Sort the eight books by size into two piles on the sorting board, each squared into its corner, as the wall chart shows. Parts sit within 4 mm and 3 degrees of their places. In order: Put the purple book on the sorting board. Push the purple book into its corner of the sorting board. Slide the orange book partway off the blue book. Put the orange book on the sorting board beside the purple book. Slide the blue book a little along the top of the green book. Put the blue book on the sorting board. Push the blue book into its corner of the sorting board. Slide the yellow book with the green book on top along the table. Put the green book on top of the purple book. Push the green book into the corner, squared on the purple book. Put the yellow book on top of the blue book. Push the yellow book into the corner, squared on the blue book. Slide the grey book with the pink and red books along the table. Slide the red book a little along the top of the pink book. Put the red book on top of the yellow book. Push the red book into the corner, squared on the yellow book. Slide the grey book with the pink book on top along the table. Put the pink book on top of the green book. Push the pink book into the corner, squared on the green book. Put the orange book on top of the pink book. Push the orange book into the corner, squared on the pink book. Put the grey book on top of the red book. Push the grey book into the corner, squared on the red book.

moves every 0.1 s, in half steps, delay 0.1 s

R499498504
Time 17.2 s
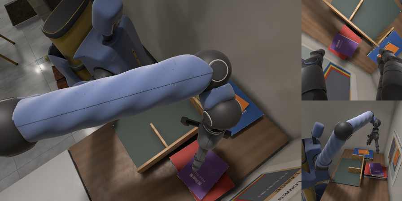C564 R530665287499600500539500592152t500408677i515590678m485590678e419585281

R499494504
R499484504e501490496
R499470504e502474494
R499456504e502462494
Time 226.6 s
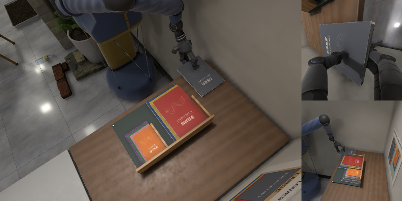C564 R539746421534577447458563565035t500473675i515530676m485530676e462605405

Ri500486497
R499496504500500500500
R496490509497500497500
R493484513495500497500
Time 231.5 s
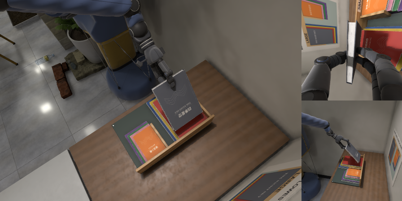C564 R503682355545557432469582548014t500484676i515520677m485521677e379575380

R492560516e530526481
R487556527e530522487
R478556538500500500500e529520491
R471558546501500502500e531518492
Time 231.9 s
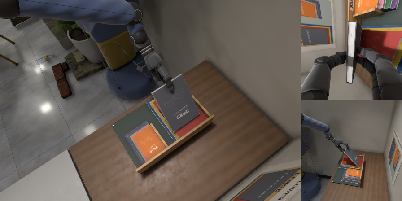C564 R500696359545557432469582548014t500485675i515521677m485521677e386579378

R470564550503500503500t500520489i500484494m500485495e536522489
R473574549507500506500e538528487
R474578543509502506500t500517492i500481493m500482494e539532485
R478574538509502506500e536536482
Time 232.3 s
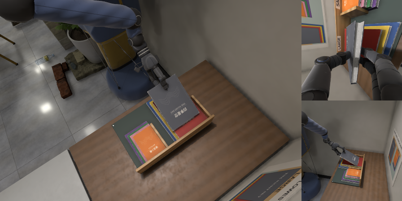C564 R495709367544560434467580550012t500489673i515523678m485524679e393582377

R483568533509500506500t500513495i500478491m500479491e528536480
R488560524508500508500e520536480
R492548516508500508500t500509497i500475489m500476489e511534480
R495538513509500506500e501530480
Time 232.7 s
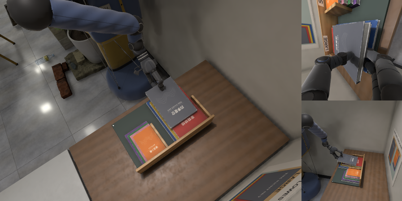C564 R491724373542565436464576554012t500493670i515527680m485527680e402589375

R496528509t500504500i500486495m500486495e489524480
Rt500501501i500499500m500499500e479516484
Rt500500501i500501500m500501500
Rt500499500i500503500m500503500
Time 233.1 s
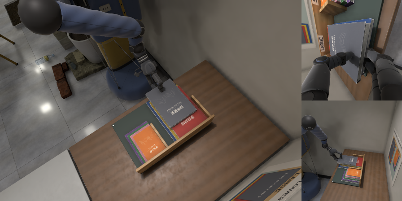C564 R490729375542564436464577553016t500490670i515528681m485528680e406592374

Rt500499500i500504499m500504499
Rt500490502i500506498m500506498
R502504501t500475505i500512498m500512498
Rt500468506i500509498m500508498
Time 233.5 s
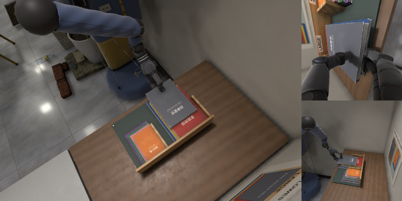C564 R490730375541567438463574556023t500486670i515532680m485532680e404592373

Rt500469505i500505499m500505499
Rt500489502
Rt500501501i500499500
Rt500507500m500499500
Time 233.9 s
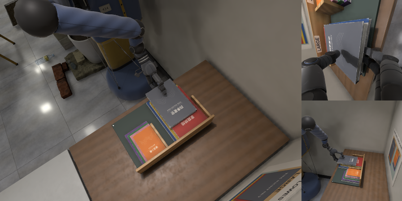C564 R490730375540568439462573557064t500453677i515540678m485540678e403593373

hold
hold
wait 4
R499498502
hold
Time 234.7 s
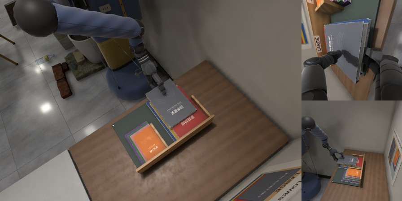C564 R490730375540568439462573557057t500459677i515539678m485539678e403593372

R499498502
hold
hold
R492498516
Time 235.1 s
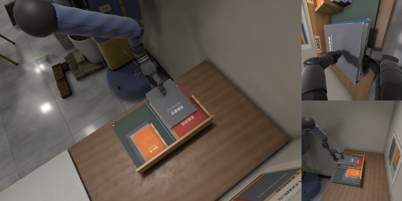C564 R490730374540568439462573557057t500459677i515539678m485539678e403593372

R482496528504500501500
R477474531511500507500
R475448524515498512500e424456507
R474436512515490512500e387450505
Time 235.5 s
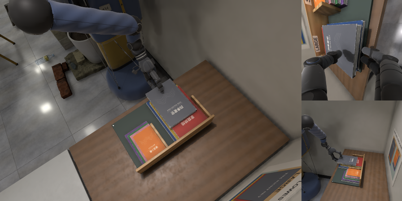C564 R485726380537574444459567561057t500459677i515539678m485539678e396587374

R476438498514480510500e356474489
R475446485514474510500t500505500i500495500m500495500e342498479
R470468480512466511500e345516478
R466490479508460508500t500505500i500495500m500495500e348540472
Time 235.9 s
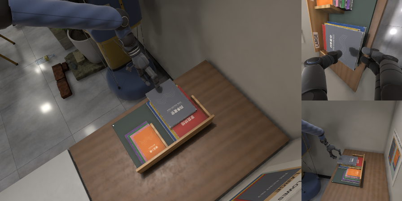C564 R480716379539581456446559559053t500461677i515537678m485537678e374583373

R466498479506456508500t500504499i500497499m500497499
R461500477508452508500t500501500i500499500m500499500
R455502474507446512500i500499500m500499500e358570481
R456504472505446512500
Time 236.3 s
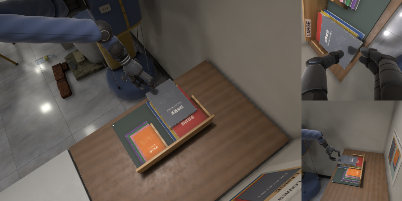C564 R471717373545586478421550536046t500465676i515534678m485534678e337595368

R468502481504458509500e417562486
R480500489503472505500e446556486
R491500496501486504500e469548484
R496498499
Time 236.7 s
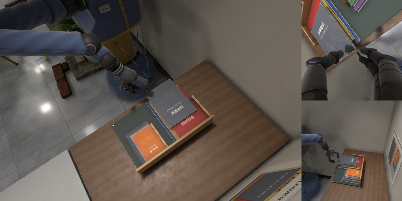C564 R465718370545589490413546518046t500465677i515533678m485533678e326604366

hold
R501498502500500500500
R501498504
hold
R504500501
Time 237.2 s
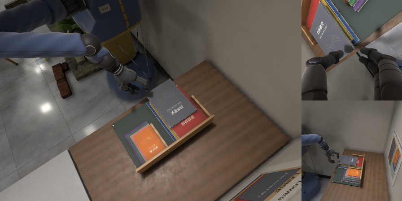C564 R465718370544589491413545518046t500465677i515533678m485533678e325607365

R515512498
R528520495
R541522494
R546516491
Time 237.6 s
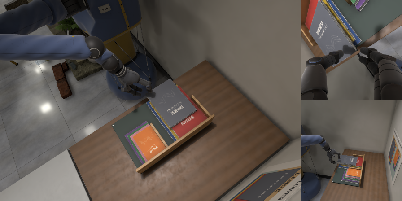C564 R469721369544589491413545518046t500465677i515533678m485533678e329608363

R547506486
R547500477
R547496471e537502491
R550496468e539504492
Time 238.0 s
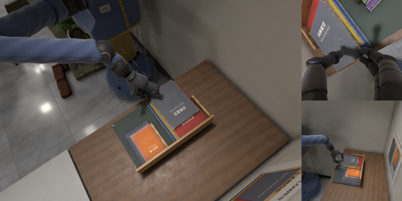C564 R479723364544589491412545518047t500465677i515533678m485534678e339608360

R548496467e537504493
R544498468m500497500e533508492
R531496475e518504494
R519498482m500497500
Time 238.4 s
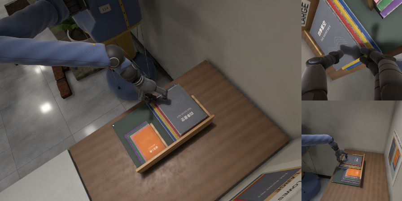C564 R489723357544589491412545518047t500465677i515534678m485535678e349608359

R514498487m500496499
R511498488
Rm500495499
R504498499i500498500
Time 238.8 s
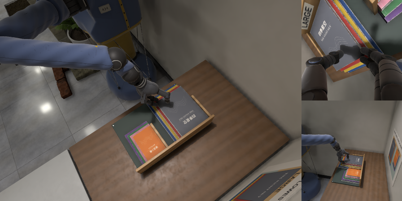C564 R491723354544590491412545518048t500465677i515535678m485536678e351608359

Rm500493500
Ri500497499m500493499
R502498501m500492499
R495498503i500496499m500491499
R488490505m500491499
R477470508
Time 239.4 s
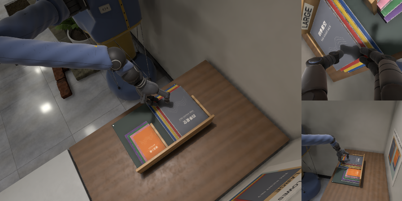C564 R490722354544589491413545518044t500465677i515532677m485531678e350608359

R470452511500500500500t500494500i500507501m500503500
R472444511501500504500t500486500i500516501m500517501e473472518
R480448513502500509500t500478500i500524501m500527501e491464518
R486456515501500511500t500474500i500527500m500531500
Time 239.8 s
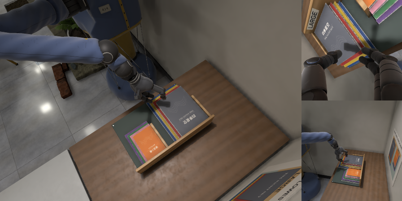C564 R484712356542590491412543518068t500453677i515545679m485542679e344602363

R484462512503500513500t500474500i500528500m500531500
R482466512503500513500t500474499i500524499m500529499
R482464512503500513500t500479500i500520499m500525499
R484464512503500513500i500515499m500515499
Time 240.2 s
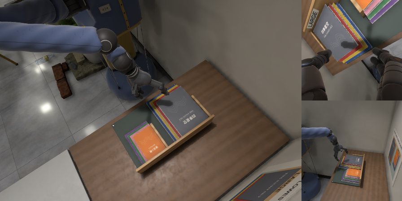C564 R480705358534594493408535519133t500421677i515575678m485578679e345595366

R484466512501500513500t500493500i500511499
R484464514501500513500t500495500i500506500m500502500
R484464514503500513500i500502500e514468518
R484466512503500513500t500498499
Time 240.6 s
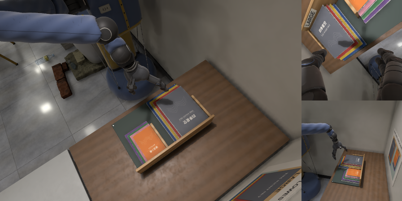C564 R476697360526596494406526520151t500413677i515586678m485586678e347589370

R484466512503498513500
R484466512503500513500t500501500
R484464512503500513500
R484466514503500513500
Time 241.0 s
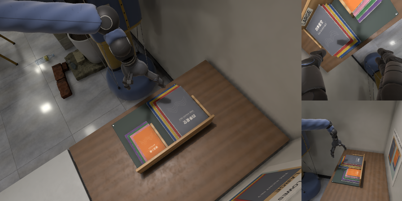C564 R472690362517598497404517520150t500413676i515586678m485586678e350582374

R484466514501500513500
R484466512501500513500
R484464512503500513500e519470522
R484464512503500513500e519470524
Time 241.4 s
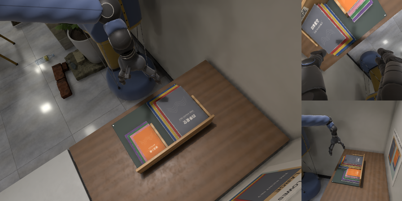C564 R468683365509600498402509520150t500413677i515586678m485586678e353576378

R484468512503500513500e517474521
R487472511501500511500
R489476510502500509500
R494486507
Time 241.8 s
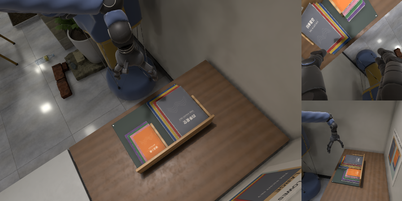C564 R465677367501600500402501520150t500413677i515586678m485586678e356571383

hold
hold
hold
R499496504
hold
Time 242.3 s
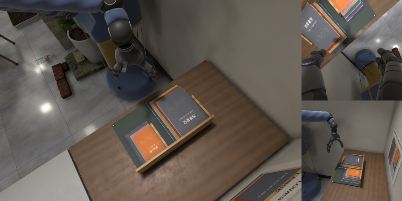C564 R465677367500600500402500520150t500413677i515586678m485586678e356571383

hold
hold
hold
hold
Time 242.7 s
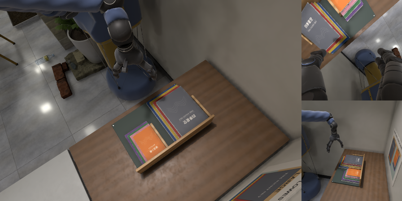C564 R465677367500600500402500520150t500413677i515586678m485586678e356571383

hold
hold
hold
hold
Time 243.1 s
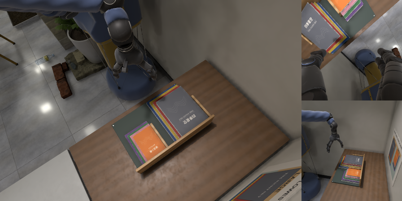C564 R465677367500600500402500520150t500413677i515586678m485586678e356571383

done
